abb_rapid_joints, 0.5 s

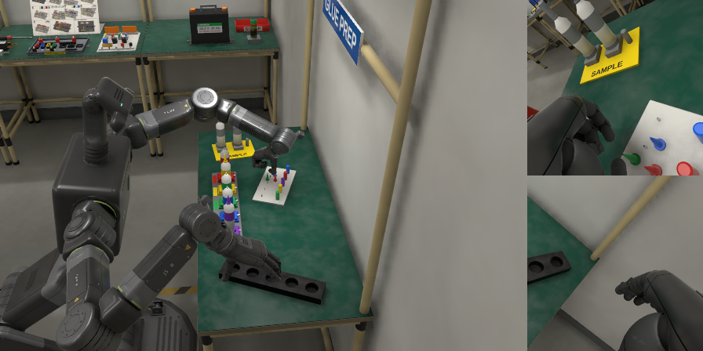R joints 127 81 -86 115 89 -83 29, 450 -369 1022, 0 0 -100, 100 9 0, 96, tips 15 -12 123, 21 106 124, 4 106 125, -13 107 122, -28 104 102. L joints 109 29 -121 62 94 -105 154, 569 342 800, 0 1 -100, 58 -81 0, 10, tips 17 -29 107, 18 -65 108, 7 -43 74, -10 -40 66, -21 -39 59. Torso joints 179. Base. Camera 401 -1154 1898, 8 80 -60, 99 -10 0
T_ROB_R: MoveAbsJ [126.6,81.0,-86.1,114.9,88.6,-83.5,29.4], vmax, fine, tool0;
T_ROB_R: g_MoveTo 96.0;
T_ROB_R: Set_thumb [15.0,-12.0,123.1];
T_ROB_R: Set_index [21.1,105.6,124.2];
T_ROB_R: Set_middle [4.0,106.3,125.3];
T_ROB_R: Set_ring [-12.5,106.7,121.6];
T_ROB_R: Set_little [-28.1,104.4,102.2];
T_ROB_L: MoveAbsJ [108.9,28.8,-120.8,62.2,93.9,-104.5,154.2], vmax, fine, tool0;
T_ROB_L: g_MoveTo 10.4;
T_ROB_L: Set_thumb [17.3,-28.6,106.8];
T_ROB_L: Set_index [17.6,-65.0,107.8];
T_ROB_L: Set_middle [6.7,-43.1,73.6];
T_ROB_L: Set_ring [-10.1,-40.2,65.8];
T_ROB_L: Set_little [-21.0,-39.1,59.5];
Set_torso [178.8];
Set_base [0.0,0.0,0.0];

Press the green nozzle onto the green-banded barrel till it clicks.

T_ROB_R: MoveAbsJ [126.5,81.1,-86.2,114.9,88.5,-83.3,29.4], vmax, fine, tool0;
T_ROB_L: MoveAbsJ [105.7,27.5,-122.3,60.0,94.2,-100.9,154.1], vmax, fine, tool0;
T_ROB_L: g_MoveTo 11.0;
T_ROB_L: Set_thumb [17.2,-28.1,106.8];
T_ROB_L: Set_index [17.7,-65.6,107.9];
T_ROB_L: Set_middle [6.6,-43.1,73.8];
T_ROB_L: Set_ring [-10.2,-40.3,65.1];
T_ROB_L: Set_little [-21.3,-39.1,59.0];
Set_torso [179.6];
Set_base [0.0,-0.2,0.0];
